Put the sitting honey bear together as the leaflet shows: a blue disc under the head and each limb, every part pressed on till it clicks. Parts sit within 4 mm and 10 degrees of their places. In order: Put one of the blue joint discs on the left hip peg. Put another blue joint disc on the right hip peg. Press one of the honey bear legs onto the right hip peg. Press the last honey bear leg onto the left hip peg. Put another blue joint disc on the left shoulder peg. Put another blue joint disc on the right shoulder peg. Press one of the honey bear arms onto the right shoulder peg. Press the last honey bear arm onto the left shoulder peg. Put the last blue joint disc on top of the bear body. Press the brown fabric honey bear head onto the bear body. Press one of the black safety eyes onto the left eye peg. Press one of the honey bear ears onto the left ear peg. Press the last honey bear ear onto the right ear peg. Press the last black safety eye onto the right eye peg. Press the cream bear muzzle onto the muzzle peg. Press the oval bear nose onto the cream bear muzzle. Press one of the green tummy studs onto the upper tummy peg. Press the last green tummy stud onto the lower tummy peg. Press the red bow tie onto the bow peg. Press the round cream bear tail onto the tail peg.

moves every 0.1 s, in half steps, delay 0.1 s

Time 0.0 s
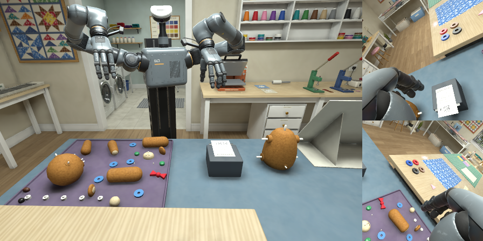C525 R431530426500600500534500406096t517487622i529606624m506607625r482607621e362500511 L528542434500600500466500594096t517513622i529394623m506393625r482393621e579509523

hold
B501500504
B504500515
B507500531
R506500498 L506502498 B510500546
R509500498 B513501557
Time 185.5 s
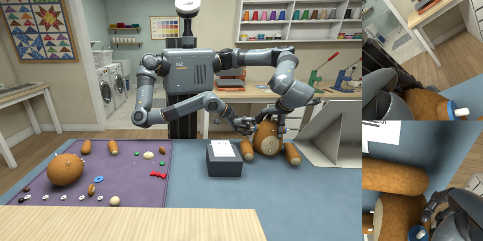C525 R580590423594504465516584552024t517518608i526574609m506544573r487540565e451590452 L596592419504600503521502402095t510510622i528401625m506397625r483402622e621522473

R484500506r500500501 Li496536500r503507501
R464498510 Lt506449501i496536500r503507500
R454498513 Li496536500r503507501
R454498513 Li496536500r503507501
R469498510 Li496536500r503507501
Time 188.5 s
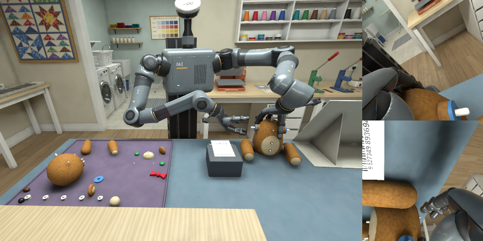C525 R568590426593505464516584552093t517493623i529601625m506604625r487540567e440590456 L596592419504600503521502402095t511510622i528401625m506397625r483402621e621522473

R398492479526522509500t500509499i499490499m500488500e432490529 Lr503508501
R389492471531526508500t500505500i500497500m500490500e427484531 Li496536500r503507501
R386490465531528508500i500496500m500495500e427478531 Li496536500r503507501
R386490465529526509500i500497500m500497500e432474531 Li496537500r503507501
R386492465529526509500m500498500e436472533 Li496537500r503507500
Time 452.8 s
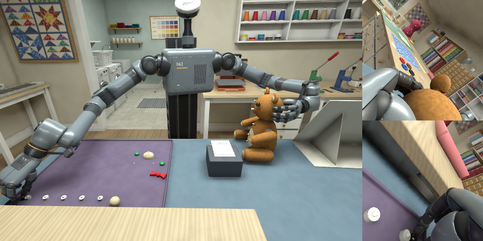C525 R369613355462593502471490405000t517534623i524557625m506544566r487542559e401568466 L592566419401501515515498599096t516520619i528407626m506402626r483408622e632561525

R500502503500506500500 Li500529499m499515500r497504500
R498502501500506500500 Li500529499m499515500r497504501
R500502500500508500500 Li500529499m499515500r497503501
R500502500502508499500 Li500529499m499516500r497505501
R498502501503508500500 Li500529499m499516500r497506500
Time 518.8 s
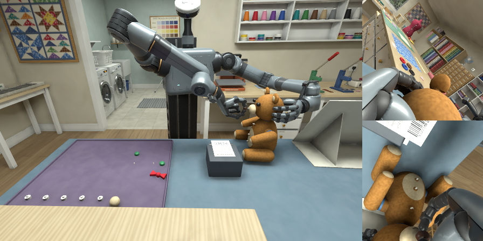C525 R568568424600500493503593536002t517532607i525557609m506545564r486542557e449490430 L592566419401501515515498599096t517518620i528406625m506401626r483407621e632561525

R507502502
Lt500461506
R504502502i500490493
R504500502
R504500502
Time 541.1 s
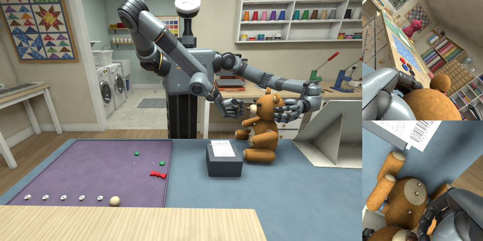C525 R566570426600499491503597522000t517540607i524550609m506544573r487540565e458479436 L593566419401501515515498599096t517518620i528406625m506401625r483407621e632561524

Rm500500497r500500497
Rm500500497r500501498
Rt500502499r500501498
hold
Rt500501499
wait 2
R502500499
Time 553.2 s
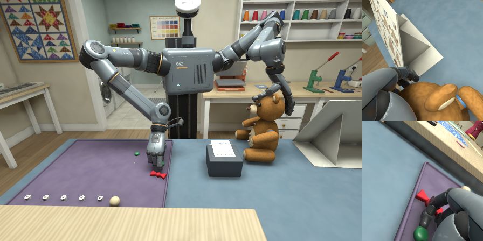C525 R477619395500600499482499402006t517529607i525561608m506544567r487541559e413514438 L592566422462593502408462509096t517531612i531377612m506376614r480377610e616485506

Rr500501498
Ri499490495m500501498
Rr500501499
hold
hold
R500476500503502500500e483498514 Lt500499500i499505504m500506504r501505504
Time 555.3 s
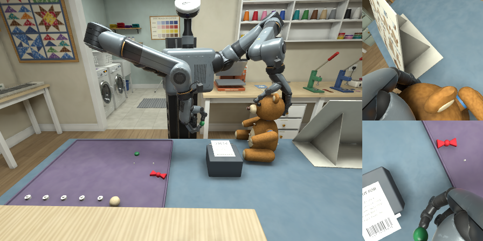C525 R523582415573561531443580478007t516529607i525561609m506545563r486543556e422499437 L592566421462592503408462509096t516516620i529396623m506395624r483404621e616485506

R595528535538546470500e540530466
R601534535538544470500e552522466
R602536537536542472500e592478472
R600538531535542473500e622454480 Lt500457502i497541501m500530499
R599542524532542476500e626480482
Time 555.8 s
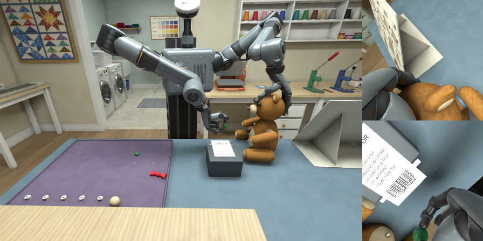C525 R551589425595530511469591528007t516529607i525560609m506545563r486543556e438501428 L592566421462592503408462509096t517515621i529396623m506394624r483404621e616485506

R598548517529538478500 Lt500459502i497541501
R583542511521528482500
R561532504512516490500
R534518500505508496500 Lt499460503
R513508500
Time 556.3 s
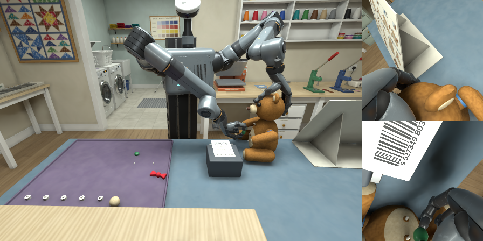C525 R571598427599514491492586550007t516529607i525560609m506545563r486543556e464505423 L592566422461592503408461509096t517516621i529395623m506394624r483404621e616485506

Rt503509497
Rt503505498i499493497
Rt503503499i500495498 Li497542501m500531500r500507501
L500512500
L502518499
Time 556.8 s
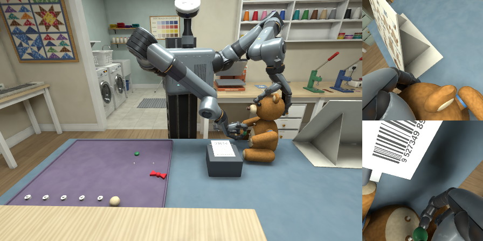C525 R573599427598514489493586550007t518529608i525561609m506545563r486543556e466505423 L592566421462592503408462509096t517516620i529396623m506394624r483404621e616485505

L501524502
L503526500t501449501i497537502m500525500
L503526500
hold
hold
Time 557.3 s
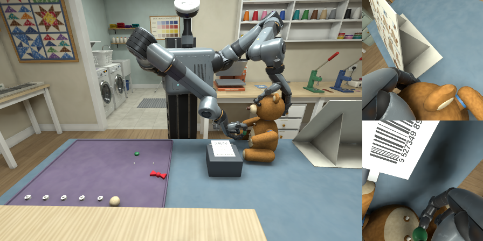C525 R572598427598514489493586550008t518529608i525561609m506545563r486543556e466505423 L592566421462592502408462510096t517514621i529396623m506394624r483404621e616485505

R505502496
R506502492501500502500
R508504491
R508504491501500502500
R508502491 L503526500
R508502491501500502500
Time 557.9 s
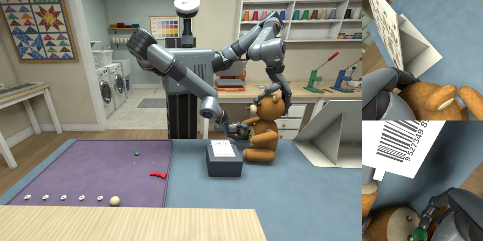C525 R573599426598515489493586551008t518529608i525561609m506545563r486543556e466506423 L592566421461592502408461510096t517514621i529395623m506393624r483404621e616485505

R508504491
R509504492500500503500
R510504494
R509504495
R509506498t500504498
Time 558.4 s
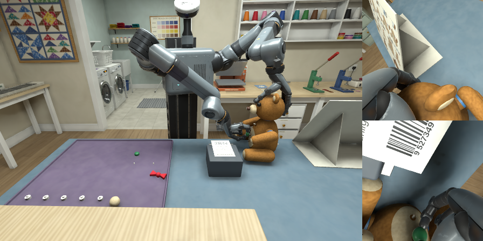C525 R575599425598516490491586550008t518529608i525561609m506545563r486543556e467506423 L592566421461592502408461510096t517515621i529395623m506393624r483404621e616485505

hold
R507504499
R507504499
R509504498
R510504497t501505498i500494496
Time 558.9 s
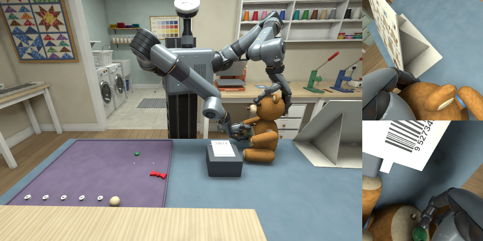C525 R576599426598516489491586550007t518529607i525561609m506545563r486543556e469506423 L592566421462592502408462510096t517515621i529395623m506393624r483404621e616485505

R503502497t501506498i500492496
Rt501507498
hold
hold
R503504497
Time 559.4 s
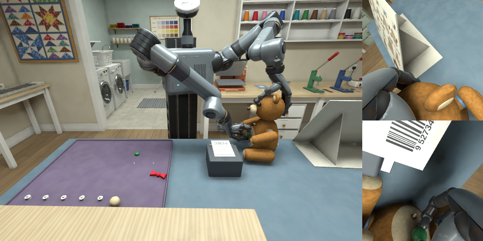C525 R576599425598516490491586550007t518529607i525560609m506545563r486543556e469506423 L592566421462592502408462510096t517514621i529395623m506393624r483404621e616485505

hold
Rt501508497i499491496
Rt501510496i499490495
R503504495
R506504495t502510496
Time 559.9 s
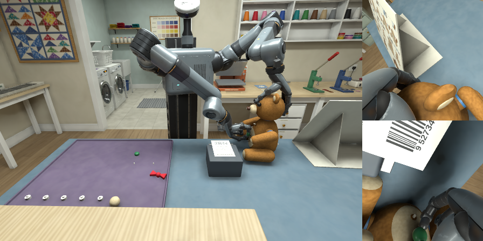C525 R576599425598516490491586550007t517529607i525560609m506545563r486543556e469506423 L592566421462592502408462510096t517514621i529395623m506393624r483404621e616485505

R509504495t502508497i499492495
R512504495t502505498i499495497
R512504495t502504499
R503504497t502506498i499494497
R503502497i499493497
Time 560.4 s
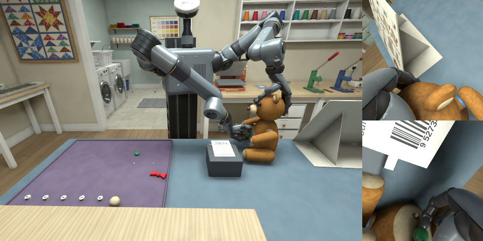C525 R577600425598516490491586550007t517529607i525560608m506545563r486543556e470507423 L592566421462592502408462510096t517514621i529395622m506393624r483404621e616485505

R505504496
hold
hold
hold
Rt502508497i499492496
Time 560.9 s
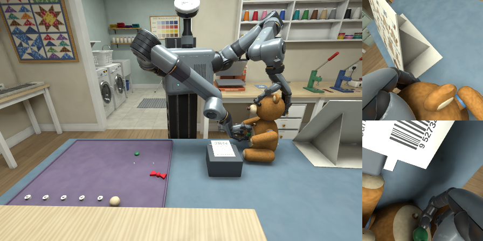C525 R577600425598516490491586550007t517529607i525560609m506545563r486543556e469507423 L592566421462592502408462510096t517514621i529395623m506393624r483404621e616485505

R512504495t503513495i499487493m500500501r500500501
R519506494t504520491i498481488
R522506495
R525506495m500500499
R522504495i499483491r500500499
hold
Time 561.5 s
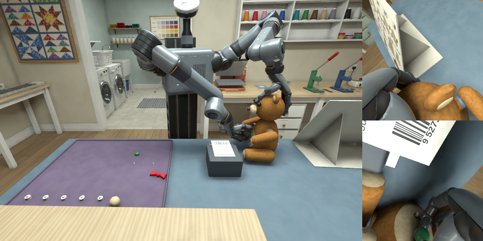C525 R578600425598516489491586551005t515530605i525559606m506545564r486543557e471507423 L592566421462593502408462510096t517513621i529395622m506393624r483403621e616485505

L503528500
R520504496 Lt501451500r500507500
hold
hold
R502504496
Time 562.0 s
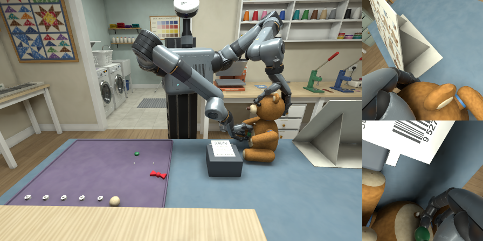C525 R578600425598516489491586551005t515530605i525559606m506545563r486543556e471507423 L592566421462593502408462510096t517513621i529394622m506393623r483403621e616485505

R497502497
Lr501508501
R503502497t505518492i499484490 L504526502
R502502496t505516493i499485491 L503526500
Rt505515494i499486492
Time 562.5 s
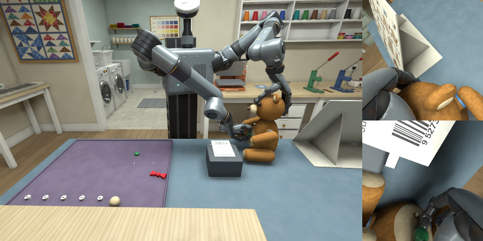C525 R577600425598516490491586550005t515530607i525559608m506545563r486543556e470507423 L592566421462592502408462510096t517513621i529395622m506393623r483403621e616485505

Rt503510496i499491495
Rt501503499i500496499
Rt500499500i500499500
Ri500501500
Rt500498499i500501499
Rt500498499i500502499
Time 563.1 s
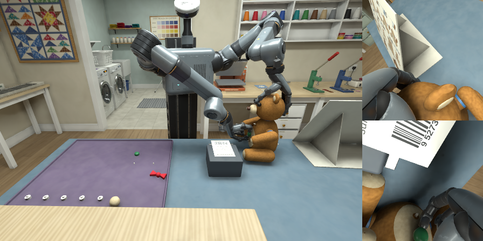C525 R577600425598516490491586550007t514529607i525561609m506545563r486543556e470507423 L592566421462592502408462510096t517514621i529395622m506393623r483403621e616485505

Rt501494500i501506499m500500502r500499502
Rt502494500i501508500m500500506r500499505
Rt502497501i500506501m500498507r500498507
R503504497t502500501i500502501m500499507r500498506
R499504498m500500506r500499505
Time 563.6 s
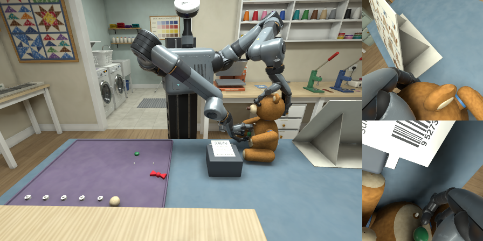C525 R577600425598516490491586550017t516522607i526569609m506543569r487541562e470507423 L592566421462592502408462510096t517514621i529395622m506393623r483403621e616485505

R476500499
R448494497500496503500r500500502
R418490493499488514500m500500501
R397488487495480525500r500500501
R389488484495476531500
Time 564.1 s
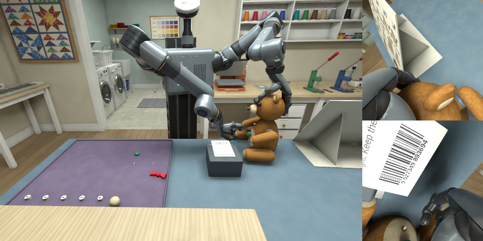C525 R562598425597523495482586549017t517523608i526569609m506544574r487540566e460503423 L592566421462592502408462510096t517514621i529395622m506393623r483403621e616485505

R387490481494474534500 L504526502
R386492476494472536500
R388492477494472536500e454466526
R388494477494472536500e465466527
R388496477494472536500e470472526
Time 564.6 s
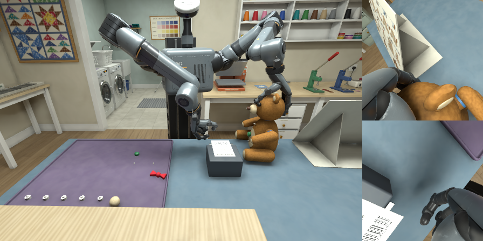C525 R530595422584552516446577534016t517523608i526569609m506544575r487540566e441493430 L592566421462592502408462510096t517514621i529395622m506393623r483403621e616485505

R390498475494472536500e474476525
R389498474494472536500e480476522
R389500474493470538500e486478520
R390502475493470538500e491480518
R390504475494470539500e488490513
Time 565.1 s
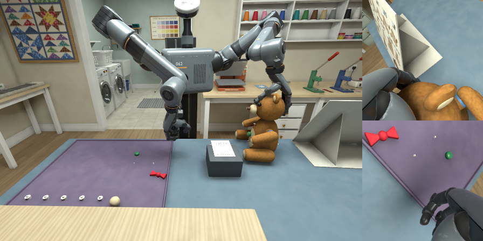C525 R497595417556577531418556511016t517523608i526569609m506544575r487540566e434487437 L592566421462592502408462510096t517514621i529395622m506393623r483403621e616485505

R390508475492470541500e467514507
R390512475492470541500e450538503
R391518477491468542500e446550501
R396526476491468542500e455558496
R405536478491468542500e461562494
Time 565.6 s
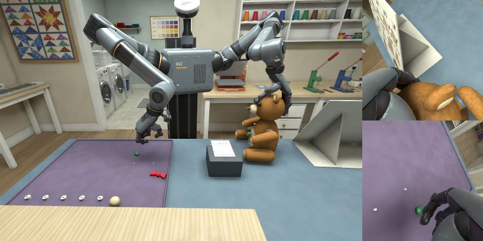C525 R465599412515592536404523482016t517523608i526569609m506544575r487540566e423492439 L592566421462592502408462510096t517514621i529395622m506393623r483403621e616485505

R433542483493474535500e478558487
R465540490494484524500e494544484
R488526492496492511500e501524489
Re502510496
R503502497
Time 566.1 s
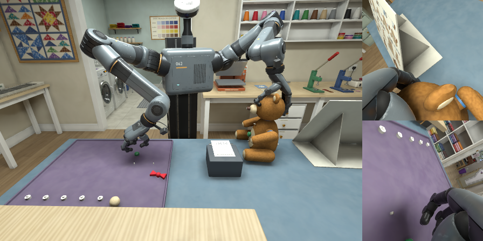C525 R450607410489594532406501466016t517523608i526569609m506544575r487540566e418504437 L592566421462592502408462510096t517514621i529395622m506393623r483403621e616485505

R503502497
hold
R503502497501500502500
R500510503t500498500i500502500
R492524512500500503500
R487536519e487528500
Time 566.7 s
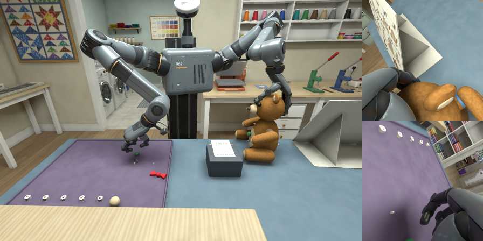C525 R450607410489594532406501466017t517523608i526569609m506544575r487540566e418505437 L592566421462592502408462510096t517514621i529395622m506393623r483403621e616485505

R491542518e486534499
R495538512
R500528506
R501516502
hold
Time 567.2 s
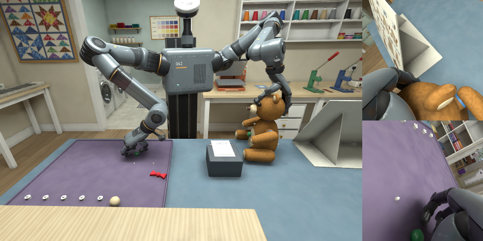C525 R447617415488594532406500466019t517521608i526571609m506544575r487540566e416511436 L592566421462592502408462510096t517514621i529395622m506393623r483403621e616485505

hold
Ri500501501
hold
Rt500505500i499496501
R503504497
Ri499495500
R503502497t500502500i499495500
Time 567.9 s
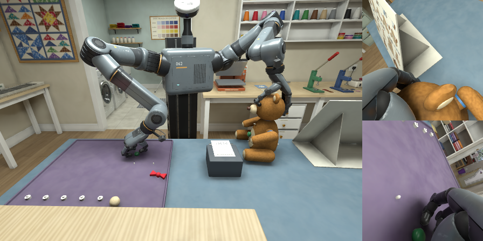C525 R447617415488594532406499466015t517525608i526568609m506544575r487540566e416512436 L592566421462592502408462510096t517513621i529395622m506393623r483403621e616485505

Ri499495500
Rt500502500i499496501
Rt500503500i499495501
R505502496t500504500i499495500
Rt501501499i500498499
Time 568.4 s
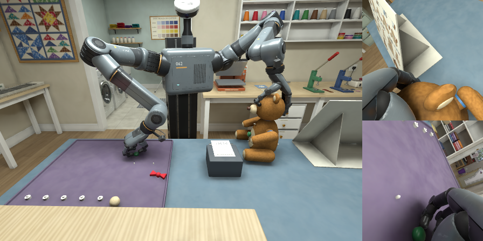C525 R447617415488594532406500466009t517527608i525562609m506544575r487540566e416512436 L592566421462592502408462510096t517513621i529395622m506393623r483403621e616485505

Rt501505497i500495496m500500497r500500498
Rt502509495i500492494r500500497
R505502496501500502500t501510496m500500497
Rt501511496i499490495m500500497r500500497
R502502496m500500497r500500497
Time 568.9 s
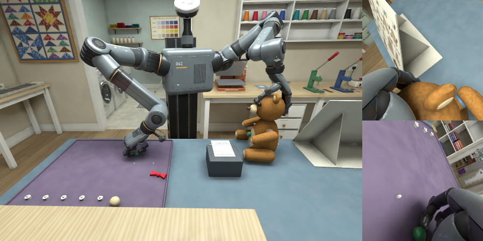C525 R448618415488594532406499466007t517529607i525560608m506544572r487540564e416512436 L592566421462592502408462510096t517513621i529395622m506393623r483403621e616485505

Rt503510496m500500497
R502504499m500500497r500500497
hold
Rm500500497r500501497
hold
hold
